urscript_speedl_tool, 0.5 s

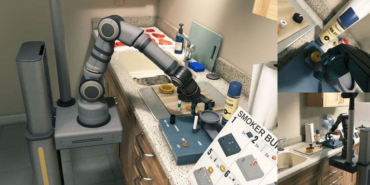R 273 610 955, 0 100 0, 98 0 22, 28, tips 13 19 105, 19 59 105, 5 60 105. Base. Camera 1611, 2 47 88, 100 -4 0

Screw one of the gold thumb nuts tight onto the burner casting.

speedl(in_tool([0.005, 0.049, 0.001, 0.00, 0.00, 0.00]), a=5)
rq_move(175)
set_thumb([0.000, 0.000, 0.000])
set_index([0.002, 0.000, -0.001])
set_middle([0.000, 0.000, 0.000])
set_base([0.000, 0.000, 0.000])
